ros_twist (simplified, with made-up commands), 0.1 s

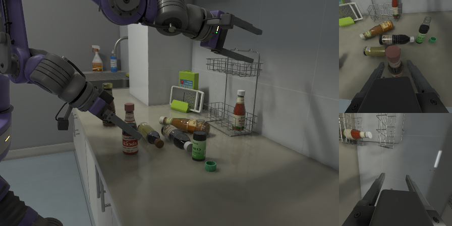R 670 -33 286, 92 29 -28, 26 8 96, 60. L 365 -8 64, 69 27 -67, 37 -93 0, 65. Camera 364 -688 303, 14 95 -27, 99 -15 1

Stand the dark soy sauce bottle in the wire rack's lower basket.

right_twist: {linear: {x: 0.000, y: 0.000, z: 0.000}, angular: {x: 0.00, y: 0.00, z: 0.00}}
right_gripper: {position: 0.060}
left_twist: {linear: {x: 0.000, y: 0.000, z: 0.000}, angular: {x: 0.00, y: 0.00, z: 0.00}}
left_gripper: {position: 0.065}
